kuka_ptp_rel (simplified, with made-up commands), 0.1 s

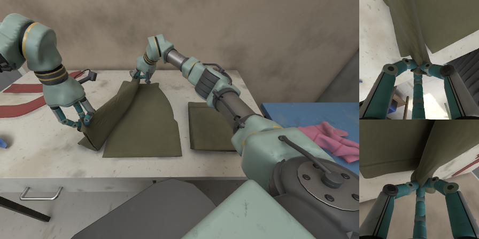R joints 79 29 -58 48 -133 70 135, 798 -287 863, 64 19 -74, 55 57 62, 3, tips 0 -9 146, 15 7 146, -1 4 146. L joints 106 10 -96 76 -110 110 -96, 542 10 916, 0 0 -100, -58 -81 0, 4, tips 0 8 146, 11 -4 146, -7 -7 146. Torso joints 224. Base. Head -35 45. Camera 94 -48 1262, 58 -40 -71, -57 -82 0

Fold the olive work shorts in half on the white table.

R: GRIP(29.8)
L: PTP_REL {A1 0.56, A2 -0.58, A3 0.27, A4 0.04, A5 0.28, A6 0.46, A7 0.45}
L: GRIP(28.9)
